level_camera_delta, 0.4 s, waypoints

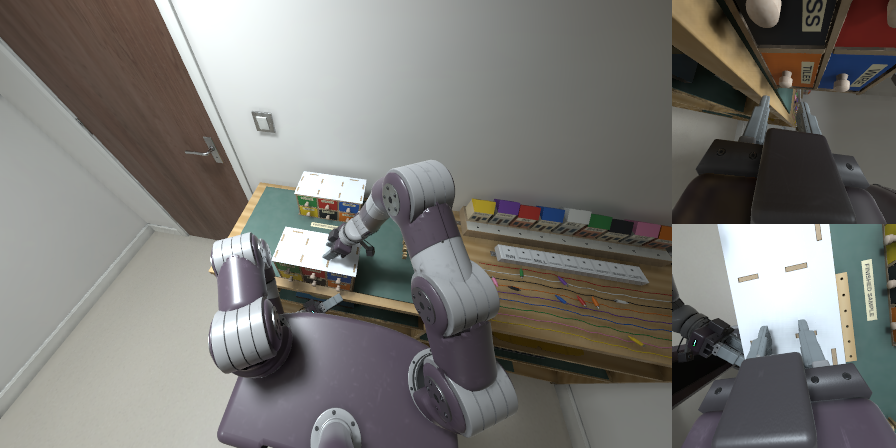R -25 691 390, -49 87 9, 20 1 98, 40. L 2 826 260, 81 19 55, 26 -96 -5, 40. Base. Camera 868, 0 81 59, 100 0 0

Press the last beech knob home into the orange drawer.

R495470487501500499520 L490483460499500500519 B500500500
